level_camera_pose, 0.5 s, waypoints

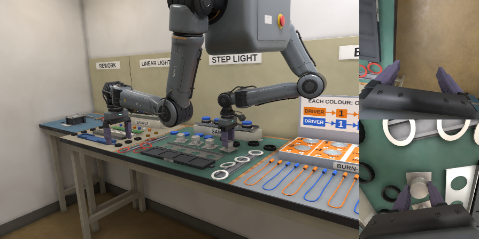R 208 406 1295, 0 100 0, -65 0 -76, 44. L -279 318 1157, 0 100 0, -65 0 -76, 94. Base. Camera 450, -1 21 98, 100 6 0
R552602574500600500435500424044 L430579539500600500435500424094 B500500500

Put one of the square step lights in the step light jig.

R535596557500600500440500420039
